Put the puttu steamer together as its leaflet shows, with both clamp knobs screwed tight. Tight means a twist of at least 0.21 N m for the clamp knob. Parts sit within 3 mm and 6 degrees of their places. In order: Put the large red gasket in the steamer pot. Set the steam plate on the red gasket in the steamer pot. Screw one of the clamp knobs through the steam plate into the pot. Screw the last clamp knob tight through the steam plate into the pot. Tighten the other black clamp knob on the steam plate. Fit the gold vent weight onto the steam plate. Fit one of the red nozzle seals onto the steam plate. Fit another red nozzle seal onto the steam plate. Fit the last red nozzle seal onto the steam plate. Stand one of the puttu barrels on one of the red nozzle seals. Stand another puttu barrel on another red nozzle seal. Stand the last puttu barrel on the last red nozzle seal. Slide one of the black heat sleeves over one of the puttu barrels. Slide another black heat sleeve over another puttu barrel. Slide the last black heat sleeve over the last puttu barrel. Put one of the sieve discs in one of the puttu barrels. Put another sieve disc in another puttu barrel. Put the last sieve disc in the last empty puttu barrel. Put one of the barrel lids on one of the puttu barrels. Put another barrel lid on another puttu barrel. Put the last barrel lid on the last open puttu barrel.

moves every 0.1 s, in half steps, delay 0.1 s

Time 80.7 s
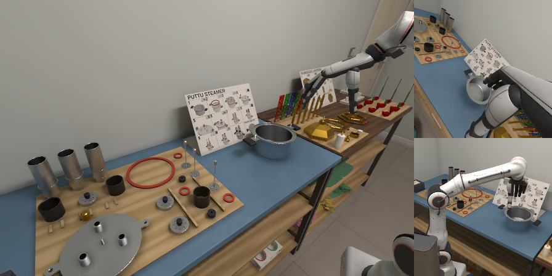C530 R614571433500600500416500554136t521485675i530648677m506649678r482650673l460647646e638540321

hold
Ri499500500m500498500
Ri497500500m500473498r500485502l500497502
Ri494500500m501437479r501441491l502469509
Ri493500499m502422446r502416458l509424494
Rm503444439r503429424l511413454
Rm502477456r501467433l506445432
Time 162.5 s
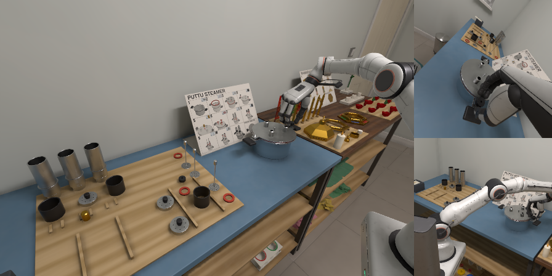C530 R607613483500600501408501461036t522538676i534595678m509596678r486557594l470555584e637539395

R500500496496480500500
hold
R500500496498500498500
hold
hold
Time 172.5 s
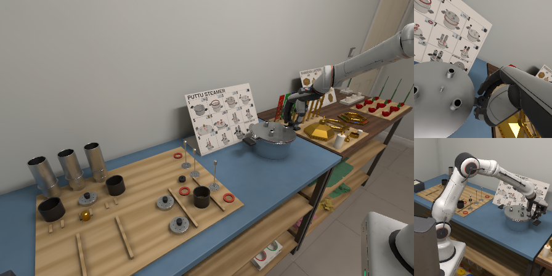C530 R607614481501600499471501596036t521538676i534595678m509595678r486557594l470556584e633504359

R500498500500458502500
R500496500500456502500
R502498500500446502500
R502498500500438502500
R502498500498436502500
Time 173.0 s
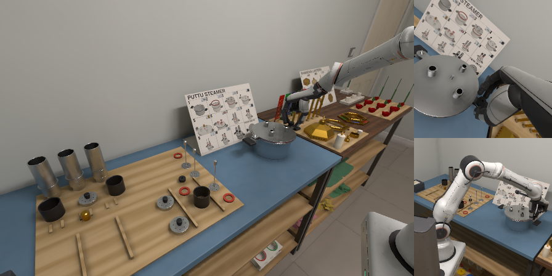C530 R607614482501600500434501576036t521538676i534595678m509595678r486557594l470556584e636508365

R500498500498428502500
R502498500498420502500
R502500500496416502500
R500500500496420502500
R500500498496424500500
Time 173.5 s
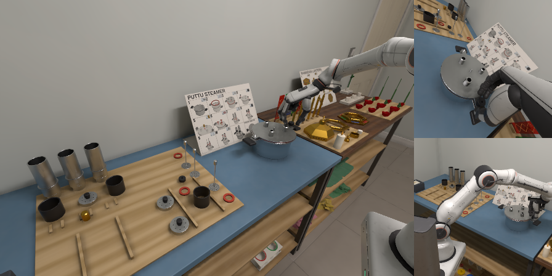C530 R608613482501600501401501515036t521538676i534595678m509595678r486557594l470556584e639521382

R500498498496432500500
R500500498496444500500
R500500498496450498500
R500500498496464498500
R500500496496484498500
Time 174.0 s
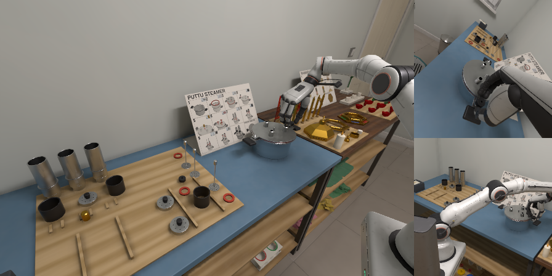C530 R608613483500600501410501456036t521538676i534595678m509595678r486557594l470556584e636544398

hold
R500498494498500500500
hold
hold
Rt500504500i500495500m500494500
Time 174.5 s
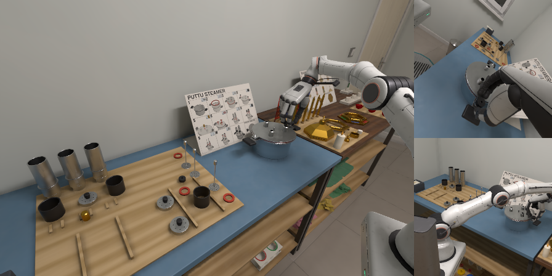C530 R607614482500600500414500449036t521538676i534595678m509595678r486557594l470556584e636549400

hold
R500498498t500504500i500495500m500494499
Rt500504500i500495500m500495499
hold
Rt500502500i499499500m500499500
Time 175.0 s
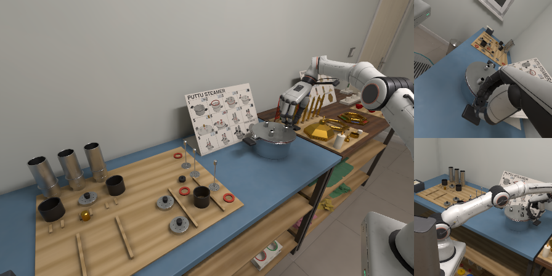C530 R607614483501600499414500449026t522542676i534589678m509588678r486557594l470556584e635550401

Rt501511497i499496498m500496498r500500497l500500498
Rt502520494i498492497m499492497r500500496l501500496
R500498496500510500500t502521493i499491497m499492496r500500496l501501496
R500496496500530500500t502522493m499492496r500500496l501501496
R500496494502546500500i499492497r500500496l501501496
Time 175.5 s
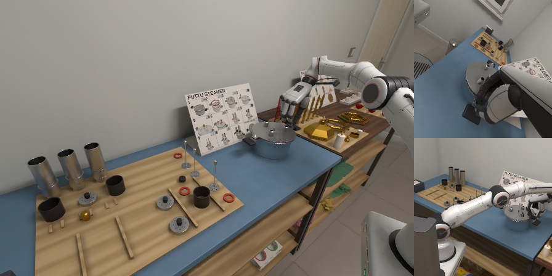C530 R608614483501600499412500452019t522545676i533585677m508585677r486557590l470556581e636548400

R500496494502556500500t502523493i498490497m500490497r500501496
R500496494502566502500r500501496l500501497
R500496494502574502500r500501496l500501497
R500498494504582502500t503521494i499492498m500491497r499501496l500501497
R500498494504586500500t503518495i499493498m500492497r499501496l500501497
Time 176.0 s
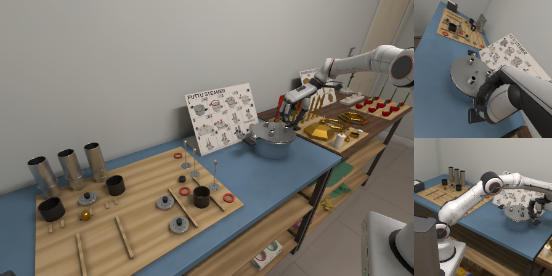C530 R608614482501600498400501505018t521545676i533584677m509585677r486558584l470558576e639526386

R500498494504588500500t502517495i499494498m500493497r499501497
R500498494504582500500t502514496i499494498m500494497r500502498l500501498
R500498492504574500500t502513497i499495499m500495498
R500500494502566498500t502512497m500494498r500502499
R500500494502558498500
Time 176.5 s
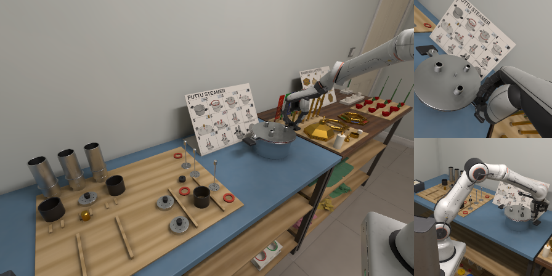C530 R607614482499600498432501574019t521546676i534585677m509586677r486560580l469559572e636509367

R500500494502550498500t503510497i499495498
R500500494502542498500t502509498m499494498
R500500494502536498500t502508498i499496498
R500500496500534498500
R500500496500532498500t502510497i499494498
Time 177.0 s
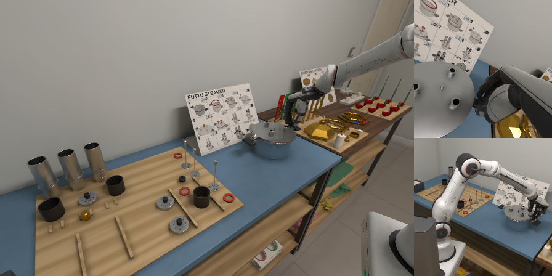C530 R607614482499600499472500596019t521546676i534586678m509586677r486561579l469559572e633504359

R500500496500532498500t502511497m500493497
R500500496500534498500t502512496i498493498
R500500496500536498500m500492497
R500500496500538498500t502513496
R500500496500544498500t502514496i499491498m500492497
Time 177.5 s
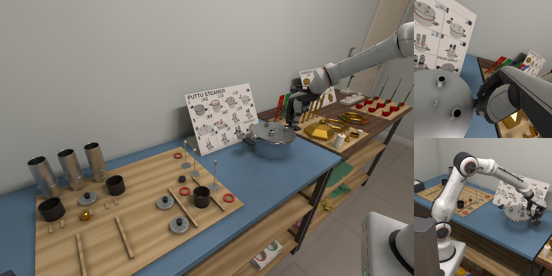C530 R607614482499600500503500600019t522546676i533586677m509586677r486561579l469559572e630504357

R498500496500554498500t501516495i499491497m500491496
R498498496500566498500
R498498498498576498500t501515496m500491497
R498498500498584498500
R498498500498590496500
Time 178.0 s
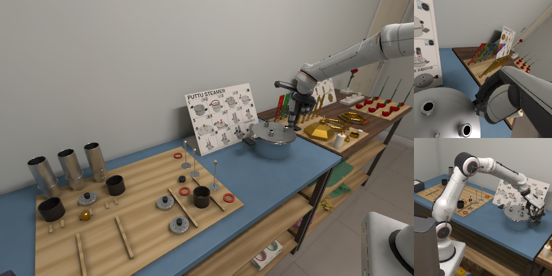C530 R607614482498600500556501583018t522546676i534585677m509586677r486561579l469559572e624507361

R498498500498588496500
R498498500498586498500t502514496i498493498m499493497
R500498500500582500500t502513496
R500498500498578500500t502512496i499494498
R500498500498572500500t502512497
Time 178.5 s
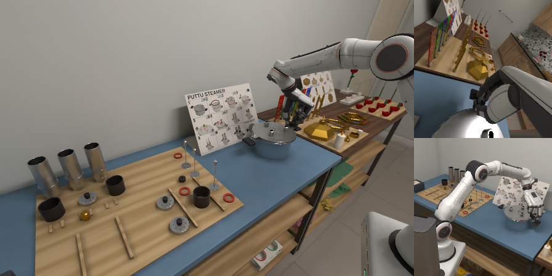C530 R607614482499600501599500515018t522546676i533585677m508586677r486561579l469559572e613522378

R500498500498566500500i499493498
R500498500498556500500t501513496
R500496500498546500500
R500498498500536500500
R500498498500520502500t501512497
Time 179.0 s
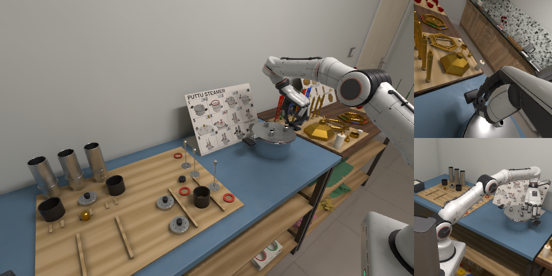C530 R607614483501600500591499459018t522546676i534586678m508586677r486561579l469559572e610546394

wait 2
Rt501511497m500493497
Rt500505499i499497499m500497499
Rt500499500i500501500m500501500
hold
Rt500498500i500502500m500502500
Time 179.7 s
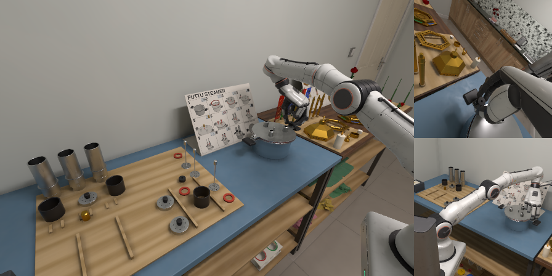C530 R607614483500600500587500451021t522545676i534587678m508587677r486561579l469559572e610552397

Rt500498500i500502500m500502500
Rt500496500i500504500m500504500
Rt500495500i500507500m500507500r500500504l501498505
Rr500498505l500498505
Rr500497510l501497509
Rt500499500i500501500r500499506l500499505
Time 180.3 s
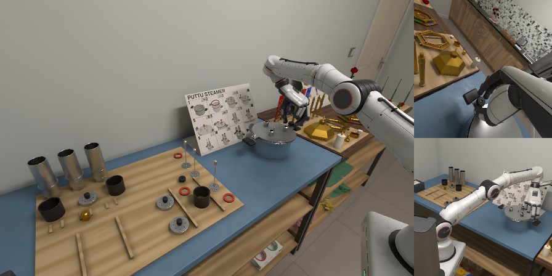C530 R607614483500600500587500451035t522539676i534595678m508595677r486559584l469557576e610552397

R500496494500488498500r500500505l500500504
R500496492500472498500r500500503l500500502
R498496492502462500500r500500503l501500502
R498496494502458502500r500500503l501500502
R500496494502446500500r500499502l501500502
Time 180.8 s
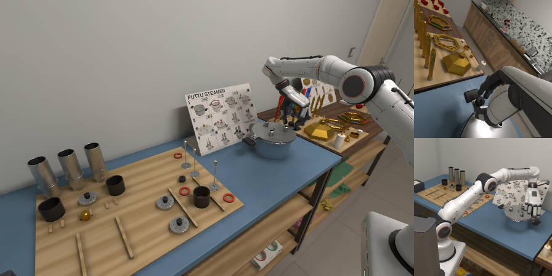C530 R607614482500600500596500471036t521538676i534595678m508595677r486558592l469556583e610541391

R500496494502434500500
R498496494502428500500r500499501l500499501
R500496496502422500500
R500496496502418500500
R502496494502414502500
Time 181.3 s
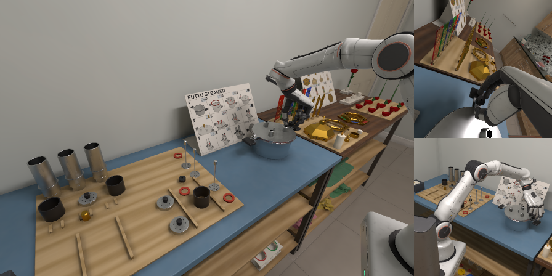C530 R607614482500600499593500537036t522538676i534595678m508595677r486557594l469555584e614520376

R502496494502412502500l501500500
R504496496502414500500
R502496496502424502500
R502496496502432502500
R504496496502438502500
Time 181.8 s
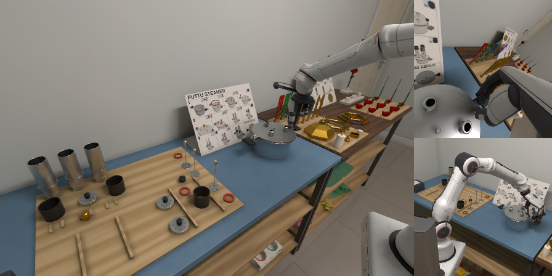C530 R607614481500600498540501592036t522538676i534595678m508595677r486557594l470555584e624506360

R504496498502448502500
R504496500502456502500
R502496500502462502500
R502498498502464502500
R502498498500466502500
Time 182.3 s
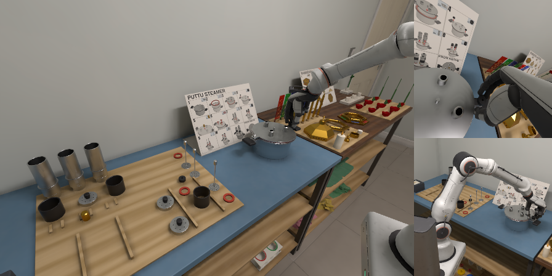C530 R607614481501600499496501600036t522538676i534595678m508595677r486557594l470555584e630504357

R504498500500468502500
R504496500500466502500
R502498498500464502500
R502498500500462502500
R500498500500460502500
